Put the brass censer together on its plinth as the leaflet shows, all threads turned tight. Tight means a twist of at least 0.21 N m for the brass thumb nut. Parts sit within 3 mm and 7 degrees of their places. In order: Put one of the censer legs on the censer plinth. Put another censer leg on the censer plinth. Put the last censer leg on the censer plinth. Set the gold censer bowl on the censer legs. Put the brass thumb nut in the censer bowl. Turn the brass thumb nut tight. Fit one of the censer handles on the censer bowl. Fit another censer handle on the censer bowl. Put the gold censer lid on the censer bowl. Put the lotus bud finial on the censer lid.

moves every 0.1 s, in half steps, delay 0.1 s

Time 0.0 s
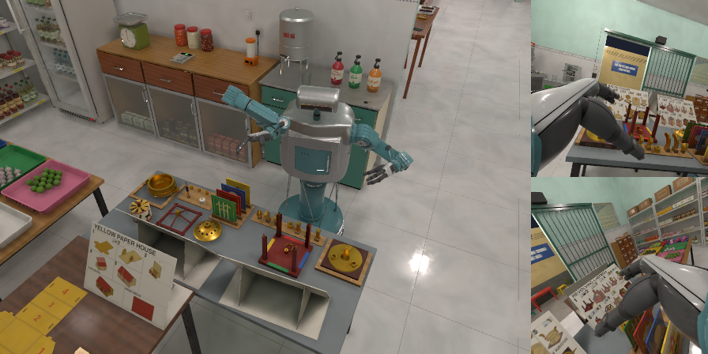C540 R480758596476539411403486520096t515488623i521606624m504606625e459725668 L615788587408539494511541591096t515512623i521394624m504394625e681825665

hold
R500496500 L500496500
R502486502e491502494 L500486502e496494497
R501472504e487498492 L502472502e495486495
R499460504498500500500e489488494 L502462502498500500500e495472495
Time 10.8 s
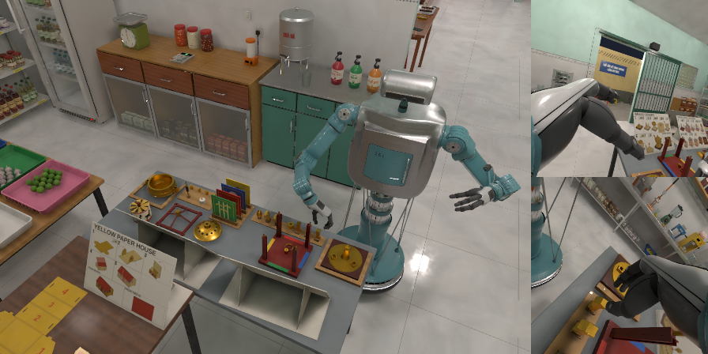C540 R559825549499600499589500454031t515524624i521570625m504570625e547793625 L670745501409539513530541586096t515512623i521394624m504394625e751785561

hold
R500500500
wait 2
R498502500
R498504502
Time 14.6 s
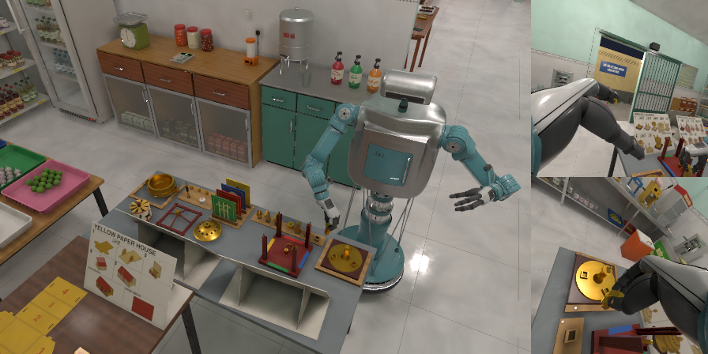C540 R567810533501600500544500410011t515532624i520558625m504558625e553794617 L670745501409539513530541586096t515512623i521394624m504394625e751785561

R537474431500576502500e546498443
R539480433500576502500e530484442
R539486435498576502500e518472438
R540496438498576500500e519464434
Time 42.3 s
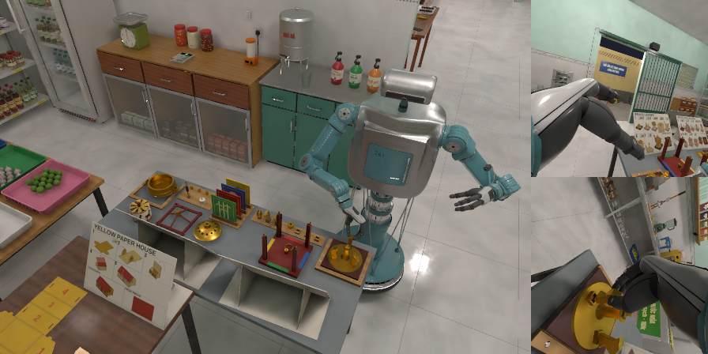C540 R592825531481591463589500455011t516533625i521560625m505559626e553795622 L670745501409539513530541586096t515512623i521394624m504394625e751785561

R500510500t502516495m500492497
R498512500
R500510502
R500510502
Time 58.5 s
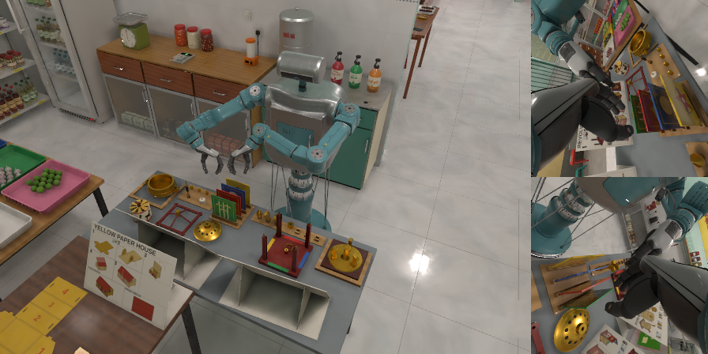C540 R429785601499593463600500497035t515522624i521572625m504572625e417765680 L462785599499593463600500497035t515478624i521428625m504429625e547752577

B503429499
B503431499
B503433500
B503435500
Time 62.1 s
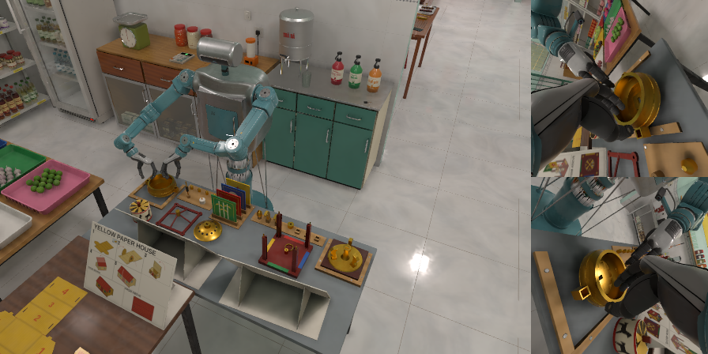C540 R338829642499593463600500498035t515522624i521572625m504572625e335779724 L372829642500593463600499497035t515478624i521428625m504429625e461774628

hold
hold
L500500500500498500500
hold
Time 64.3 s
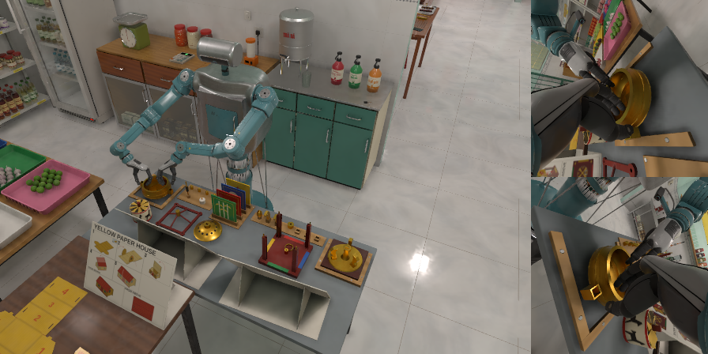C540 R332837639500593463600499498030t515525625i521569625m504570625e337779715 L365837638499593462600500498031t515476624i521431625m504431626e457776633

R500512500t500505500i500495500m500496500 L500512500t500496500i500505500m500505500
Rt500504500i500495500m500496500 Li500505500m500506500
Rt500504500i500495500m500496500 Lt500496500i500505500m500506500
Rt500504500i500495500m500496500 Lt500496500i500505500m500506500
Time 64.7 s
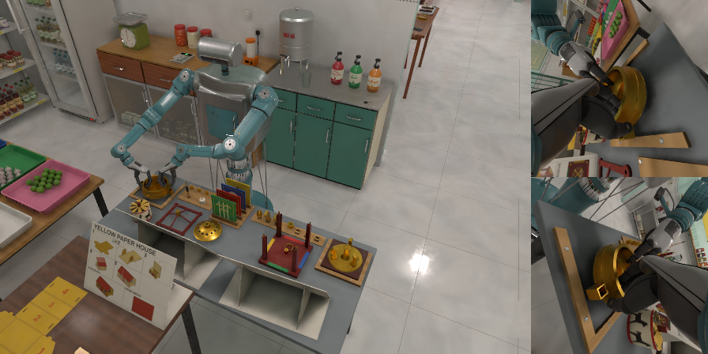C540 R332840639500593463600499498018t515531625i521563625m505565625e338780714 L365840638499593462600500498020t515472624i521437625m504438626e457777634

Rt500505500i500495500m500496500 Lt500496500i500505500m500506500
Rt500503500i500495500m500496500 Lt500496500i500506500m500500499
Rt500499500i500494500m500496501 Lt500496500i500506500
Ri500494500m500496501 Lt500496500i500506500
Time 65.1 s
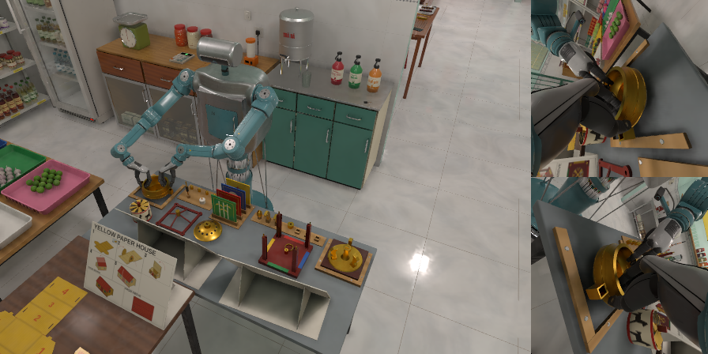C540 R332840639500593463600499498009t515534625i521557626m505560625e338780714 L365840638499593462600500498010t515467624i521443626m504442626e457777634

Ri500494500m500495500 L500500500t500496500
Rt500503499i500498499m500499499 Lt500499500i500503499m500501500
Rt500512497i499493497m500497498 Lt501492497i499509496m500504499
Rt501521493i499488494m500495497 Lt502483493i499514493m500506497
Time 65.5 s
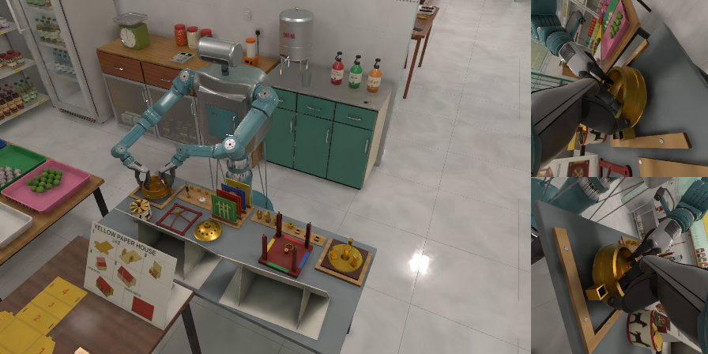C540 R332840639500593463600499498007t516533625i521553626m505557626e338780714 L365840638499593462600500498007t515465625i521446627m504440625e457777634

Rt502525490i498485493m500492496 Lt502478490i498517492m500508496
Rt503523491 Lt502479491i498515493
Ri499485493m500491496
Ri502484493 Lt503480492
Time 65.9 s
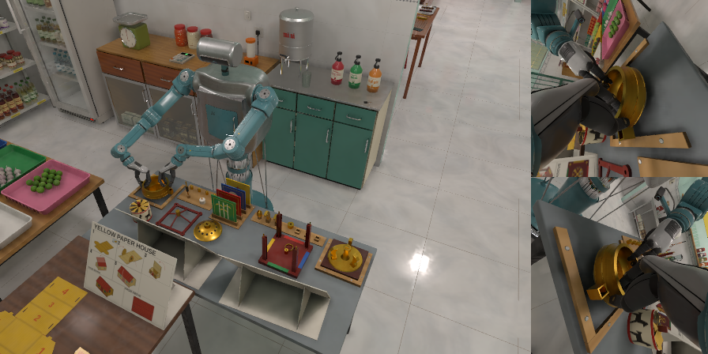C540 R332840639499593463600500497003t514537624i518552625m504557625e338780714 L365840638500593462600500498003t515462623i520448625m504442625e457777634

R502494500 L500496502
R502496500 L500494502502500500500
Rt502523491i493487494
hold
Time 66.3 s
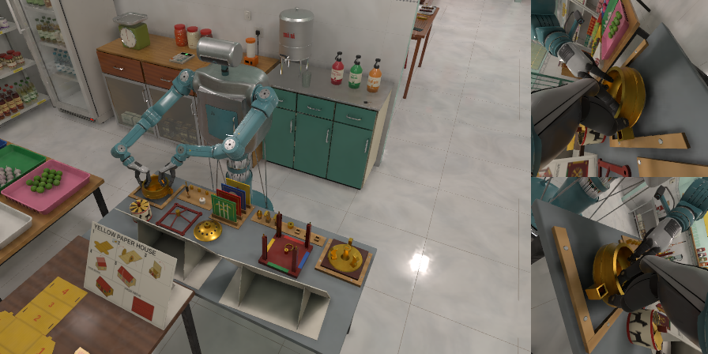C540 R332840638499593463600500497003t516536624i527551625m504556625e338780715 L365840638500593463600500498003t513462623i517448625m504442625e457777634

hold
hold
R502488500t504523491i496485493 L500490502
R502478500 L500480502
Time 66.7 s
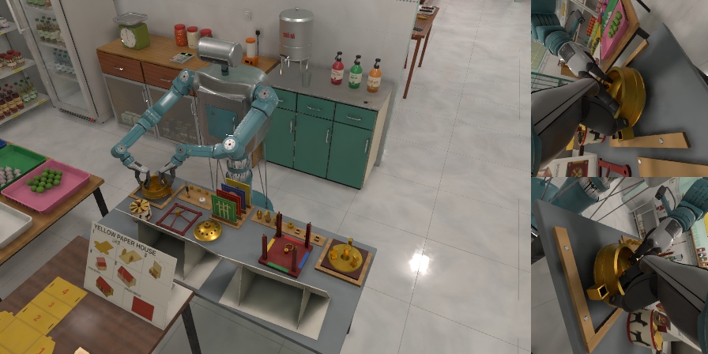C540 R332840639499593463600500497003t514536624i523552625m504556625e338780715 L365840638500593463600499498003t513462623i517448625m504442625e457777634

R500468500 L500468500
R502460500t508523491 L500460500
R504442501 L502442500e502474476
R508428499 L507430497e505468470
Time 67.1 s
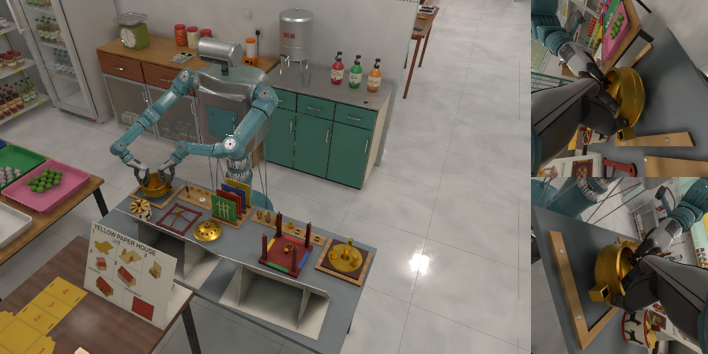C540 R332834638499593463600500497002t512537624i517552625m504556625e337779716 L365834638500593463600500498003t513462623i517448625m504442624e457775632

R515416494500502498500 L515416492500502502500e512464461
R526410488 L527410486500504500500e523462457
R539412484500504498500 L540412476500506500500e534460451
R550418478498506500500 L551418470500506500500e547462449
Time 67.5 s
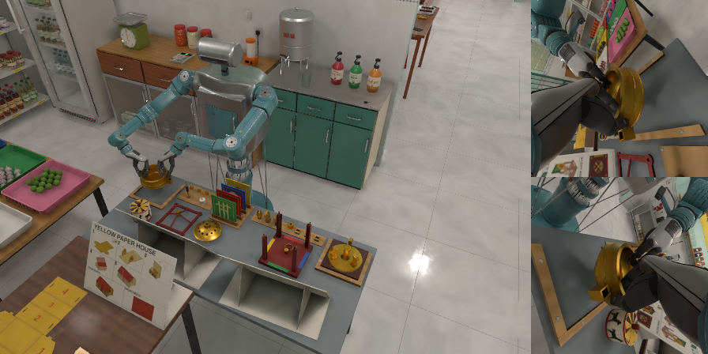C540 R335818637499593463600500497002t512537624i517552625m504556625e333775718 L368818637499593463600500497003t513462623i517448625m504442624e460768625

R563430474500508498500 L563430464500506500500e559466449
R568438468500508498500 L569438459498508500500e569468450
R574448465500508498500 L576448456498508500500e578470454
R579454464498508498500 L579456452500508500500e585472461
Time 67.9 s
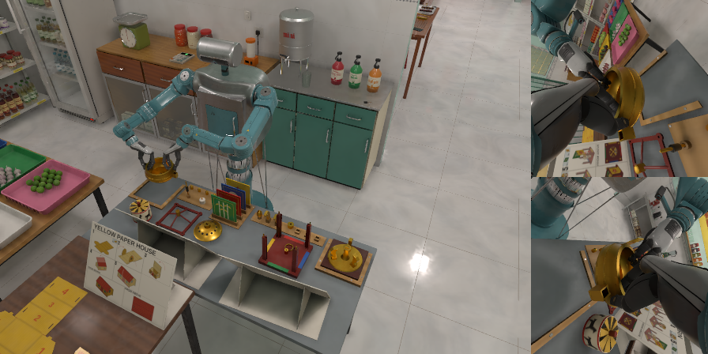C540 R347803632496593463600500491002t512537624i517552625m504556625e333774715 L380803629497593463600500492003t513462623i517448625m504442624e472761614

R581460464498508498500 L581464450500508500500e593474466
R583466463500508498500 L583468451500508500500e596474473
R583472461500508498500 L585474451500508500500e598474481
R585474461498508498500 L585476451500508500500
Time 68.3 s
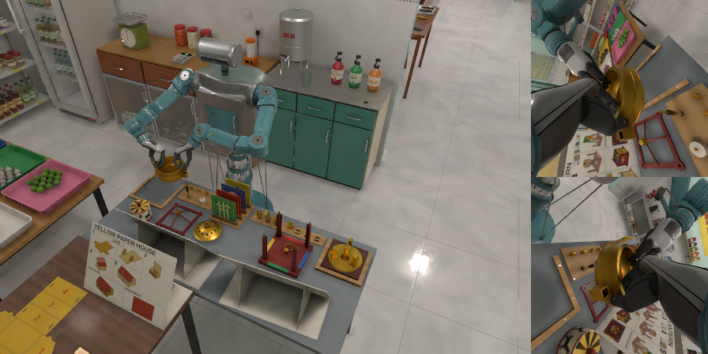C540 R364795624494593463599500485002t512537624i517552625m504556625e337774707 L397796619495593463599500486003t513462623i517448625m504442625e491756607

R585476463498508498500 L585478451500508500500i502516493
R585478461498508498500 L585480451500508500500
R586480459500508498500 L585482449500508500500
R586482459500508498500 L585484449500508500500i497512495
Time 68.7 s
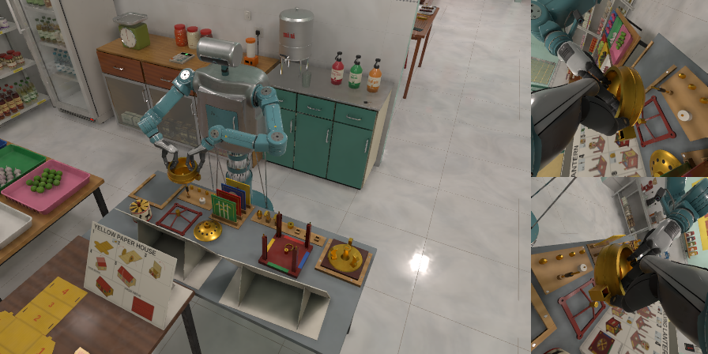C540 R382791616492593464598500480002t512537624i517552625m504556625e343774697 L415791609492593464598500480002t515462623i523448625m504442625e512750606

R586482459498508500500 L585484451500508500500
R586482459498508500500t510523491 L585486451500506498500
R586480459498506498500 L585484449500506500500i499514494
R586480457498506498500 L585482449500506500500
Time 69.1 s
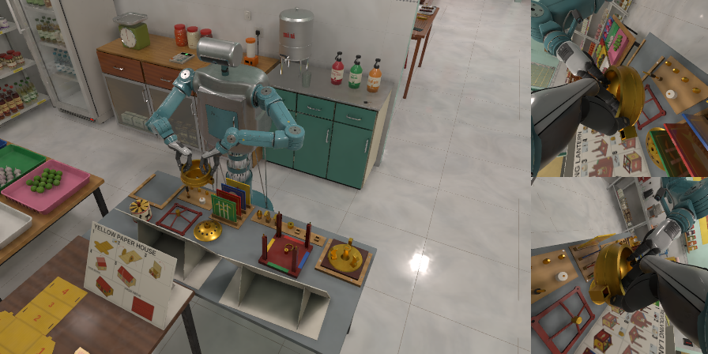C540 R400788607490593464597501474002t512537624i517552625m504556625e353772685 L432788598491593464597500474003t515462623i520447625m504442625e531746611

R586478457498506498500 L585482451500506500500
R584476457498506498500 L585480451
R582472458e546450455 L583476453500504498500
R575470459e533432457 L576474456500504498500
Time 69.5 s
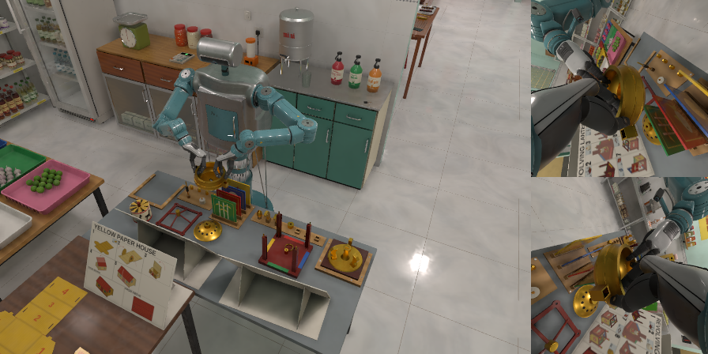C540 R418784598489593465595500470002t512537624i517552625m504556626e366767674 L450785587489593465596500471002t516462623i524448625m504442625e545742618

R558472465498502498500e524436465 L560474465
R541478474e520452477 L545480475
R520486487e510474489 L522488487
L507494495
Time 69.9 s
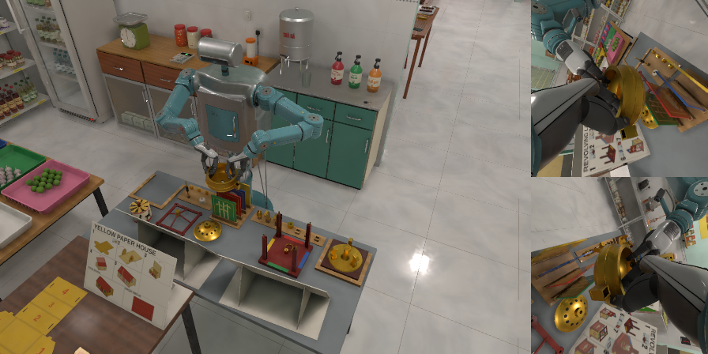C540 R432779590488593465595500469002t512537624i517552625m504557626e373755666 L463780580489593465595500469002t516462623i524448625m504442625e551739623

hold
hold
hold
L502498502 B500502500
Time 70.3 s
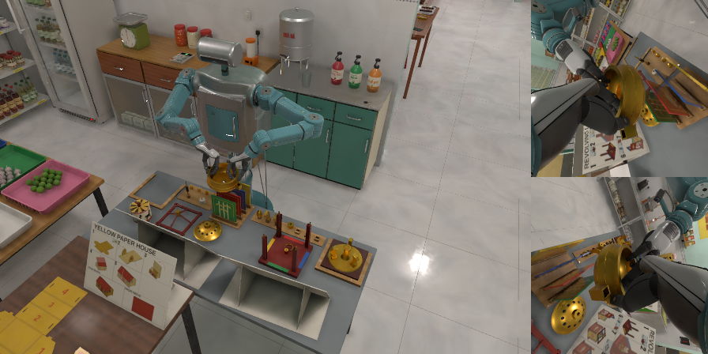C540 R432779590488593465595500469002t513537624i517552625m504557626e373753666 L464780579489593465595500469002t516462623i524448625m504442625e551739623

B501508502
B502515504
B503523505
B505531506
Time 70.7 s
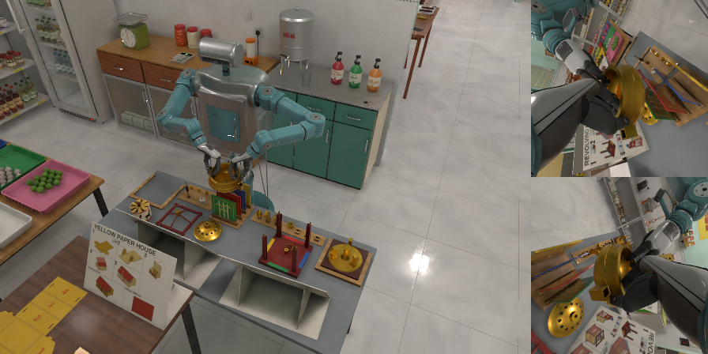C540 R436778588489593464595500469002t513537624i517552625m504557626e376753664 L467779577489593465595499470002t516462623i524448625m504442625e554739622

L502498500 B506539508
B506545510
B507551511
B507556512
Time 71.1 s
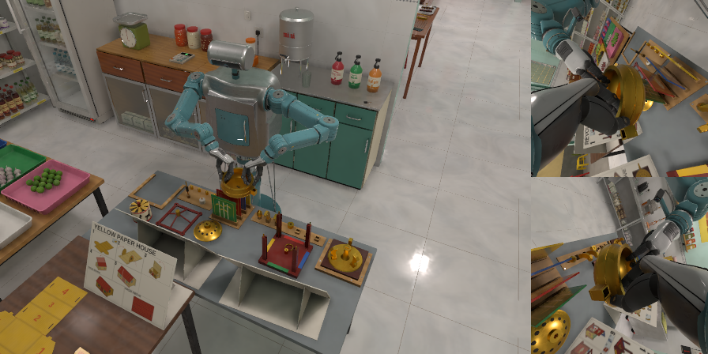C540 R452779578490593464596500472002t513537624i517552625m504557626e391753652 L484779568490593465596499472002t516462623i524448625m504442625e570739615

B508560513
B508564514
B509566515
B509568515
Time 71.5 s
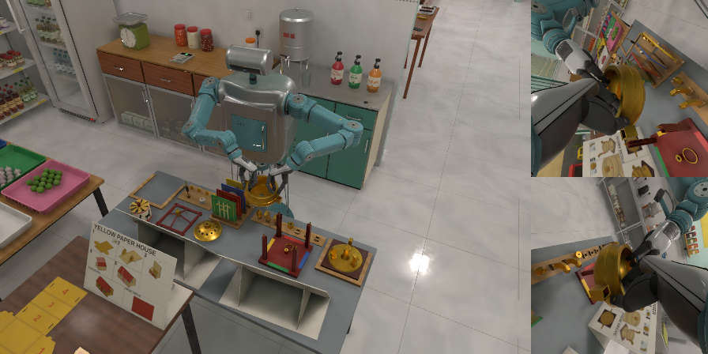C540 R480779562491593464597500475002t513537624i517552625m504557626e415753634 L512779554492593464597499476002t516462623i524448625m504442625e596739604

B509569515
Li496515493m501508496 B509569515
B509567515
B509565514
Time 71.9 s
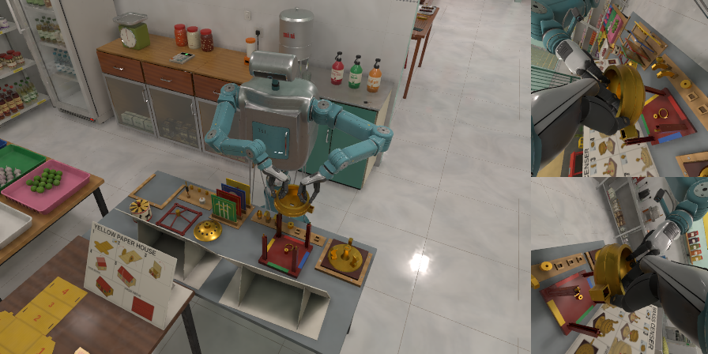C540 R512779546493593464598500480002t513537624i517552625m504557626e445753615 L545779539493593464598500480002t516462623i523448625m504442625e626739593

B508562513
B508559513
B507554512
B507549511
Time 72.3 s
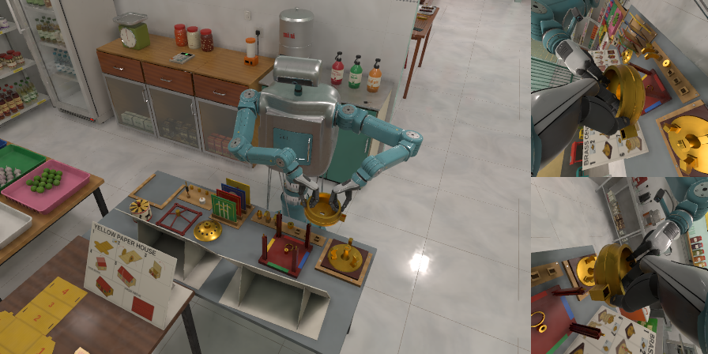C540 R543779532494593463599500484002t513537624i517552625m504557626e472753598 L576779526495593464599500485002t516462623i523448625m505442624e655739584

B506542509
B505535507
B504528506
B503521505
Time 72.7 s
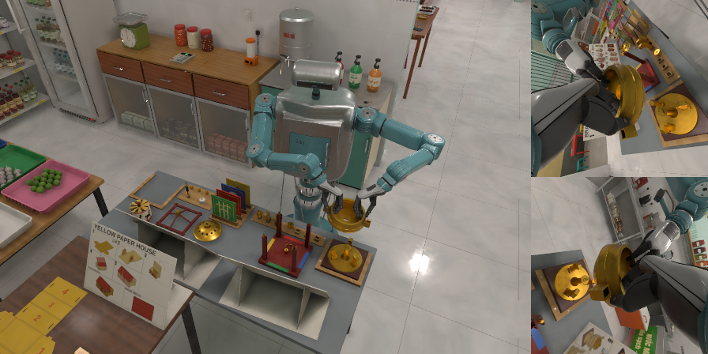C540 R564779523495593463599500487002t513537624i517552625m504557626e491753587 L597780519496593463599500487002t516462623i523448625m505442624e674739578

B502513503
hold
hold
hold
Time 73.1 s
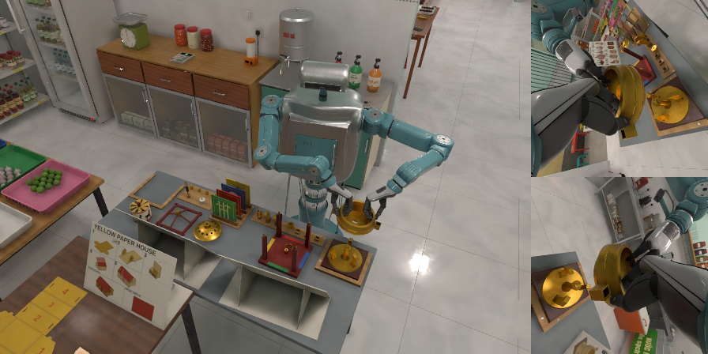C540 R571779521495593463599500488002t513537624i517552625m504557626e498753584 L604780516496593463599500488002t516462623i523448625m505442624e681739577

hold
hold
Lt503481493m500508497
hold
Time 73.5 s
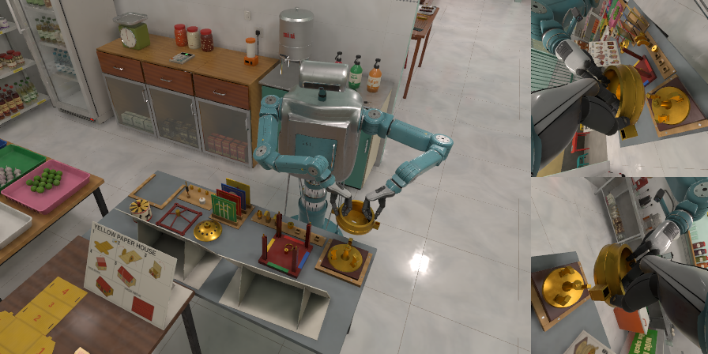C540 R570779521496593463599500488002t513537624i517552625m504557626e497753584 L604780516496593463599500488002t516462623i523448625m505442624e680739577

hold
hold
R498518502498500500500e489504502 L498518502498500500500
R496542501496500499500e479508505 L496540499496500499500
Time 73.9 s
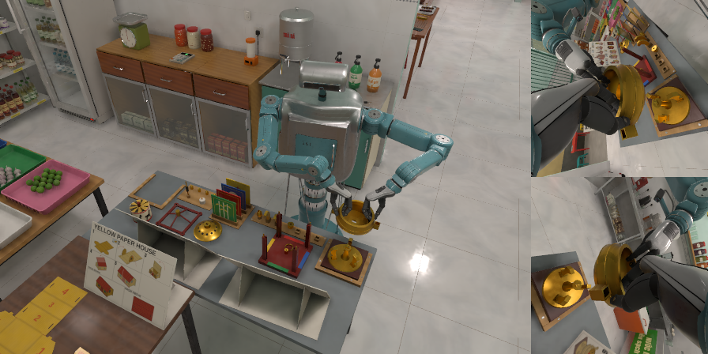C540 R570779521496593463599500488002t513537624i517552625m504557626e497753584 L604779516496593463599499488002t516462624i523448625m504442625e680739577

R492568501494502497500e468516509 L492566499494502497500
R488586498493502495500e469534515 L490582498492502497500
R488596500491502494500e476552522 L488592498490502498500
R489594502491502494500e484558526 L490588498490502498500
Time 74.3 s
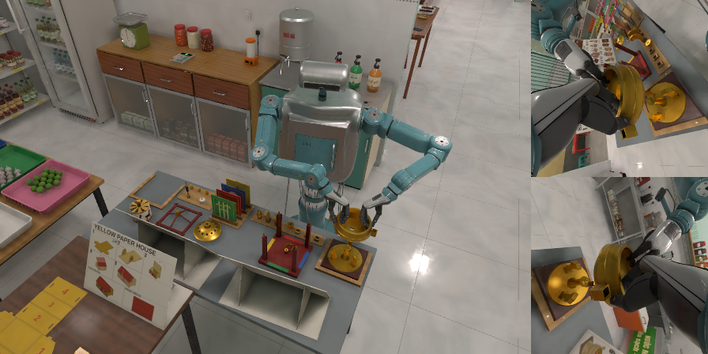C540 R569792520496591460599499487002t513537624i517552625m504557626e493757586 L602792516498592460599497488002t516462624i523448625m504442625e680742576

R493576503493500495500e491546521 L494570501492502499500
R496554501494500497500 L498550502
R498526502496500497500 L500526502496500499500
hold
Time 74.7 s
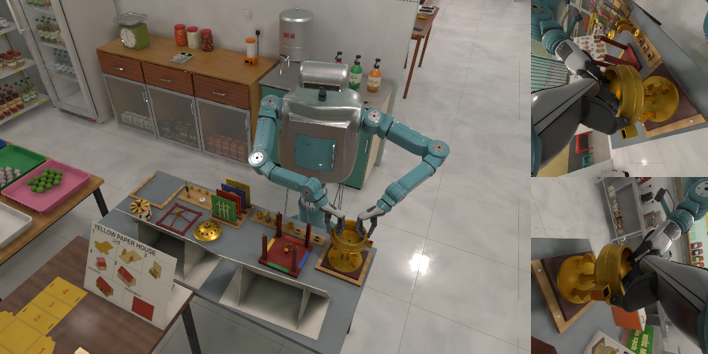C540 R568808520497589455599496486002t513537624i517552625m504557626e491766590 L601808515498589455599495487002t516462624i523448625m504442625e678747575

hold
R500496502
hold
hold
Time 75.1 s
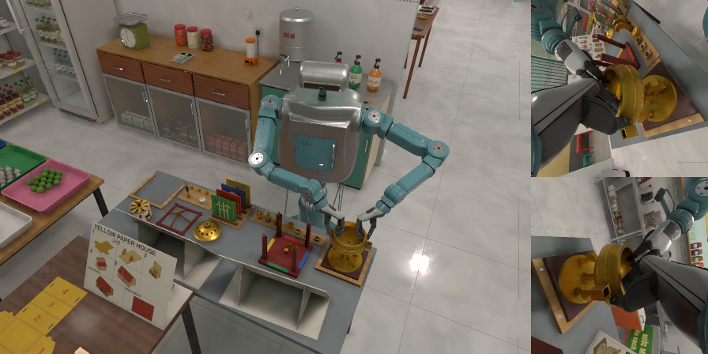C540 R568810520497589455599496486002t513537624i517552625m504557626e491767590 L601809515499589454599494487002t516462624i523448625m504442625e678747575

hold
R500498502 L500500500
R500502502498500498500 L500504500
R500506500 L500506500500502500500
R500508500498502498500 L500508500
R500506502 L500508500
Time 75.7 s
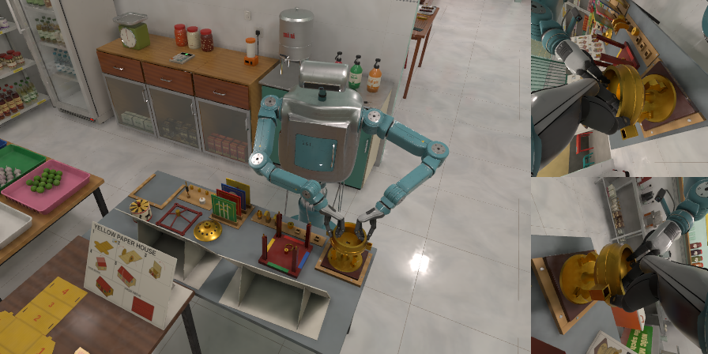C540 R568811520497589454599496486002t513537624i517552625m504557626e491768590 L601810515499589454599494486002t516462624i523448625m504442625e678747575

R499506504 L500508502
R500506502 L500508502498500502500
R500508502498500500500 L500508502
R500506502 L500508500
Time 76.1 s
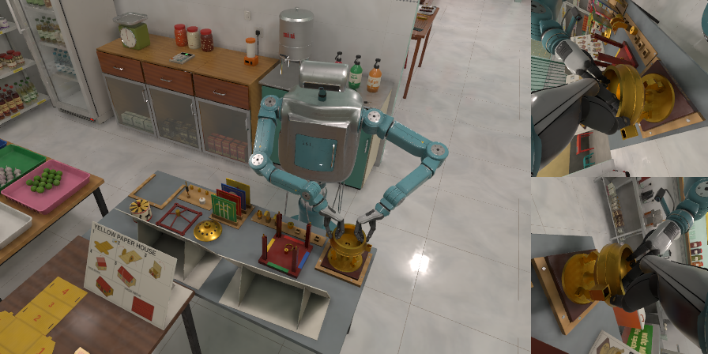C540 R568813520497589454599496485002t513537624i517552625m504557626e491769591 L600813515499588453599494486002t516462624i523448625m504442625e678748575

R500506502498500498500 L500506500500502500500
R500506500 L500506502
R500506500 L502508502
R502508502 L502508502
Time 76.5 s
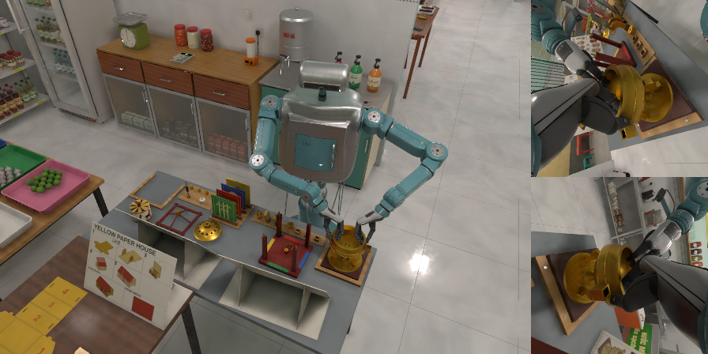C540 R568815520497588453599496485002t513537624i517552625m504557626e491770591 L600814515498588453599494486002t516462624i523448625m504442625e677749575

R500508502 L500508502
R500504502 L500506502
R500502502
hold
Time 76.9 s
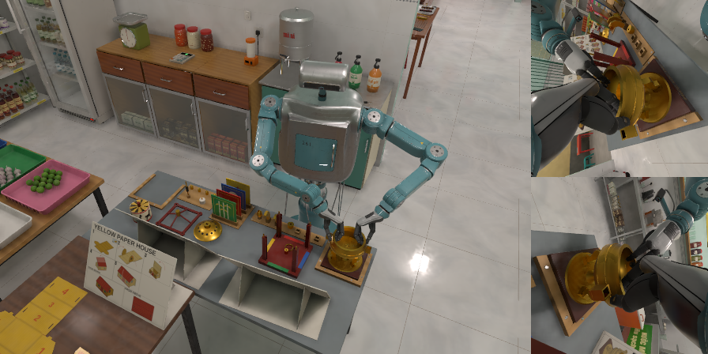C540 R568817520497588453599496485002t513537624i517552625m504557626e492771592 L601816515498588453599494486002t516462624i522448625m504442625e677749575

R500498500t511523491i503484493 L500498500
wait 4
R500498502
R500500502t506514495i503490496m500495497 L500500502t502488495i498510496m500505497
Rt501502500i501498500m500499500 Lt500498499i500502499m500501499
Rt500499500i499501500m500501500 Lt500501500i500499500m500499500
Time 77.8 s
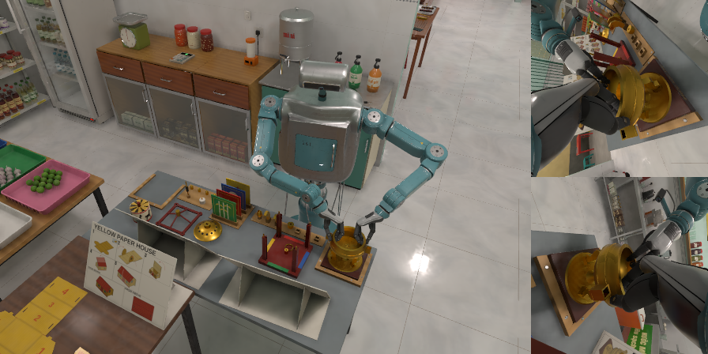C540 R568817520497588453599496485003t513537624i518552625m504557626e492771592 L601816515498588453599494486002t516462624i522448625m504442625e677749575

Rt500498500i498501500m500501500 Lt500501500i500498500m500498500
Ri499501499m500502499 Lt500501500i500498500m500498500
Rt501498499i499502499m500502499 Lt500502500i500498500m500497500
Rt502493500i499510500m500507500 Lt500508500i500490500m500493500
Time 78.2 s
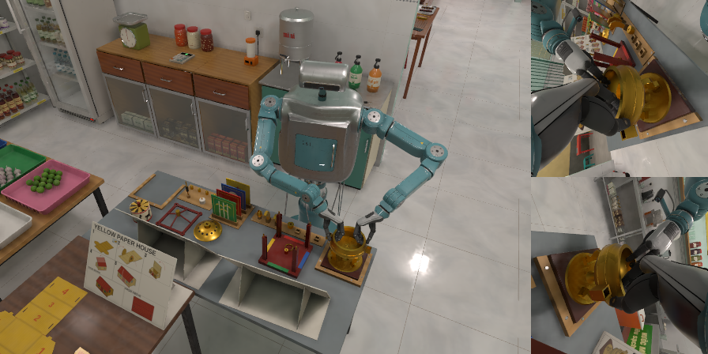C540 R568817520497588453599495485008t512534624i517555625m504559626e492771592 L601816515498588453599494486007t515464624i523445625m504440625e677749575

Rt503488500i501515500m500510500 Lt500512500i499487500m500492500
Rt502492501i502511500m500507500 Lt500508500m500495500
Rt501497500i503505500
Ri503501500
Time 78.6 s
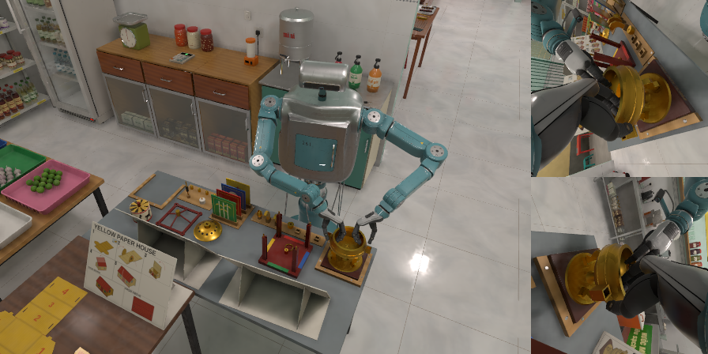C540 R568817520498588453599495485028t515524624i518568625m504568625e492771592 L601816515498588453599495485027t515474624i522433625m504432625e677749575

hold
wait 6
R500496500
R500486500
R500474500 L500496500
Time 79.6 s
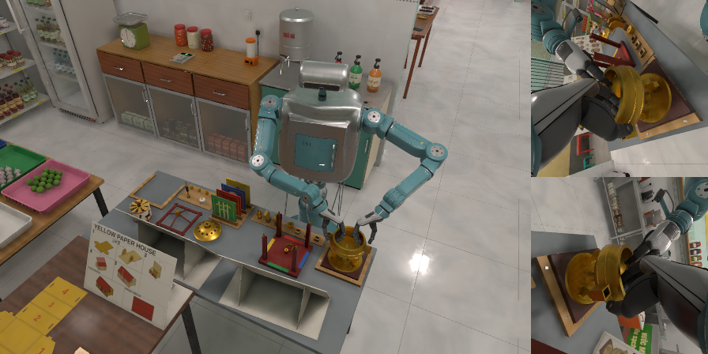C540 R568816520498588453599495486028t515525624i520568625m504568625e492771592 L601816515498588453599495486028t515475624i522432625m504432625e677749575

R498462500 L500486500
R496450501 L500474500
R491438503500502500500 L500462500
R476432512502508498500 L495454505500498500500
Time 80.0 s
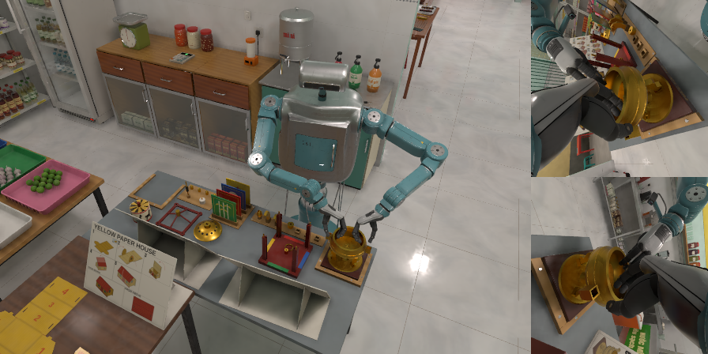C540 R567809520498588453599495486028t515525624i520568625m504568625e490768591 L601813515498588453599495486028t515475624i522432625m504432625e678749575

R446426524503516496500 L481454519504496501500
R417432537503524496500 L459462540508494499500t500505501i499495500m500494501
R397448546503528496500 L433474562514490500500t500508501i499491500m500491501
R388466553503530494500 L414486581518486501500t500508500m500492500
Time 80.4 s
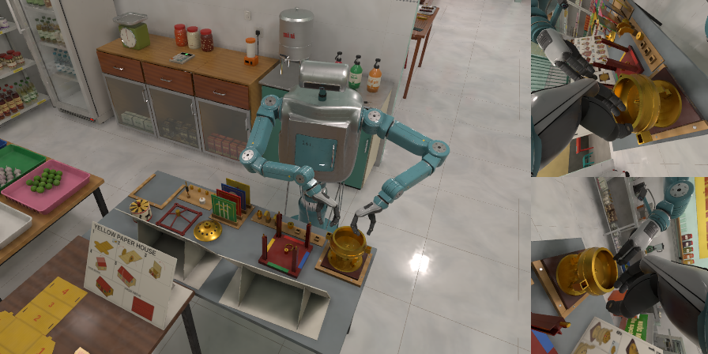C540 R557794525494589454597493475028t515525624i520568625m504568625e479764592 L597804519499590456599495488029t515475624i521431625m504431625e678746575

R384480554503530494500 L405496588520486501500
R382488556503532494500 L401504589520484501500
R380494556503532494500 L399514589522484504500e431540450
R380500556503530494500e414492592 L399522589522484504500e421546453
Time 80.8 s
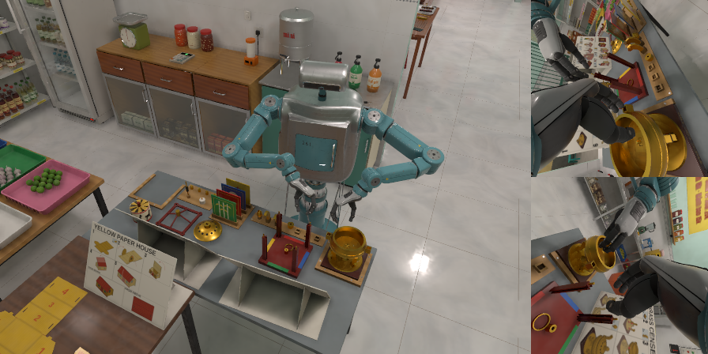C540 R533788537488590457588490454028t515525624i520568625m504568625e459765605 L577803538503595468600496497045t515483624i521423625m504423625e669752567

R380504556501528496500 L399528585520486503500
R380506556501528496500 L400534581519486505500
R382508556501528494500 L398544577519484505500
R382508556501526496500 L400554569519484505500
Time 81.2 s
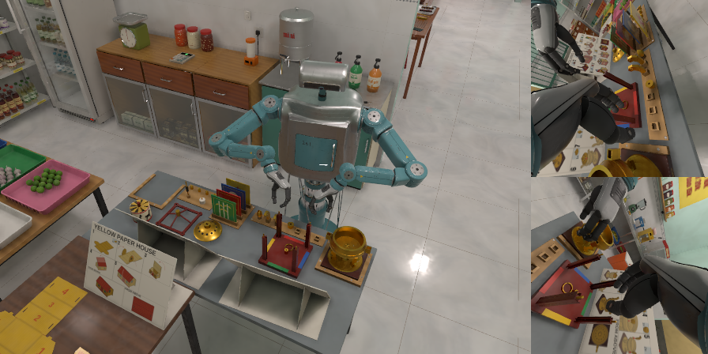C540 R507789549483590460576486437028t515525624i520568625m504568625e442763626 L556809556503598483600498508045t515483624i521423625m504423625e651763559

R380508556501524496500 L401566559517486505500
R382506556501524496500 L410578544515488506500
R382506556501522496500 L423590524511492506500e435552526
R382506556501520496500 L442588505508494503500
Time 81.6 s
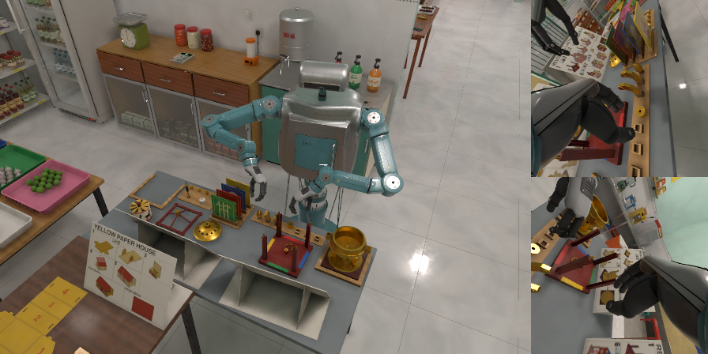C540 R482790560480591464563484424028t515525624i520568625m504568625e431753652 L535822569501600496598499518045t515483624i521423625m504423625e630778561

R380506556500518498500 L465570490
R384502554500516498500 L484546485
R392500552500512498500 L496522489500500502500
R408498544500508498500
